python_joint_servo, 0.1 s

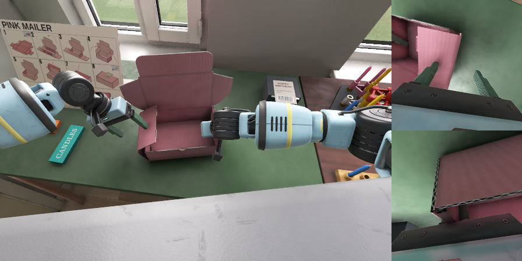R joints 82 30 -93 100 31 -71 83, 520 -113 22, 49 0 -87, 0 100 0, 9. L joints 85 43 -79 93 86 -66 46, 509 164 89, 1 -38 -92, 0 92 -38, 85. Torso joints 445. Base. Head -6 58. Camera 160 -7 604, 53 -6 -85, -10 -99 0
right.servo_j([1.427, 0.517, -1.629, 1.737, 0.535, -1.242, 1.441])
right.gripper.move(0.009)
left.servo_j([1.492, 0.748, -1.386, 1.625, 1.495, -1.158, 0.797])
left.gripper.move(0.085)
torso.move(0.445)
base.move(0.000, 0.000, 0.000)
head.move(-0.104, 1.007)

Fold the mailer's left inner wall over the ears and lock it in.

right.servo_j([1.419, 0.512, -1.634, 1.726, 0.515, -1.236, 1.452])
right.gripper.move(0.000)
left.servo_j([1.468, 0.709, -1.374, 1.610, 1.491, -1.122, 0.805])
left.gripper.move(0.066)
